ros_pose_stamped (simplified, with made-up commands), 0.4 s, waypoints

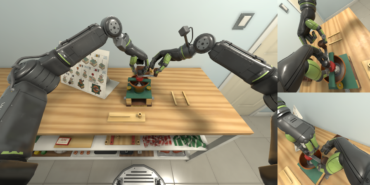R 540 -81 226, -22 60 -77, 94 34 0, 37, tips 15 21 124, 24 73 125, 6 73 126, -10 41 66, -22 39 59. L 532 -2 213, -2 1 -100, -27 96 2, 24, tips 16 -28 124, 24 -69 125, 6 -66 124, -9 -40 64, -22 -39 57. Base. Head 0 46. Camera 105 0 499, 70 0 -72, 0 -100 0
right_pose: {position: {x: 0.5398, y: -0.0811, z: 0.2258}, orientation: {x: -0.540, y: -0.769, z: -0.195, w: 0.281}}
right_gripper: {position: 0.0368}
right_thumb: {thumb_x: 0.0149, thumb_y: 0.0208, thumb_z: 0.1243}
right_index: {index_x: 0.0235, index_y: 0.0727, index_z: 0.1254}
right_middle: {middle_x: 0.0059, middle_y: 0.0725, middle_z: 0.1255}
right_ring: {ring_x: -0.0100, ring_y: 0.0405, ring_z: 0.0660}
right_little: {little_x: -0.0217, little_y: 0.0394, little_z: 0.0592}
left_pose: {position: {x: 0.5315, y: -0.0018, z: 0.2126}, orientation: {x: 0.137, y: -0.991, z: -0.007, w: 0.007}}
left_gripper: {position: 0.0244}
left_thumb: {thumb_x: 0.0156, thumb_y: -0.0277, thumb_z: 0.1236}
left_index: {index_x: 0.0238, index_y: -0.0687, index_z: 0.1253}
left_middle: {middle_x: 0.0059, middle_y: -0.0656, middle_z: 0.1243}
left_ring: {ring_x: -0.0095, ring_y: -0.0404, ring_z: 0.0641}
left_little: {little_x: -0.0216, little_y: -0.0392, little_z: 0.0570}
base: {forward: 0.0000, left: 0.0000, turn_left: 0.000}
head: {pan: 0.001, tilt: 0.798}

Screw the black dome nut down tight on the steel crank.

right_pose: {position: {x: 0.5397, y: -0.0812, z: 0.2259}, orientation: {x: -0.540, y: -0.769, z: -0.195, w: 0.281}}
right_gripper: {position: 0.0363}
right_thumb: {thumb_x: 0.0153, thumb_y: 0.0213, thumb_z: 0.1249}
right_index: {index_x: 0.0240, index_y: 0.0726, index_z: 0.1254}
right_middle: {middle_x: 0.0059, middle_y: 0.0725, middle_z: 0.1256}
right_ring: {ring_x: -0.0100, ring_y: 0.0406, ring_z: 0.0658}
right_little: {little_x: -0.0211, little_y: 0.0395, little_z: 0.0586}
left_pose: {position: {x: 0.5307, y: -0.0052, z: 0.2134}, orientation: {x: 0.511, y: -0.860, z: -0.007, w: 0.004}}
left_gripper: {position: 0.0240}
left_thumb: {thumb_x: 0.0154, thumb_y: -0.0291, thumb_z: 0.1246}
left_index: {index_x: 0.0238, index_y: -0.0650, index_z: 0.1254}
left_middle: {middle_x: 0.0059, middle_y: -0.0651, middle_z: 0.1256}
left_ring: {ring_x: -0.0095, ring_y: -0.0404, ring_z: 0.0661}
left_little: {little_x: -0.0208, little_y: -0.0393, little_z: 0.0584}
base: {forward: 0.0000, left: 0.0001, turn_left: 0.000}
head: {pan: 0.002, tilt: 0.798}
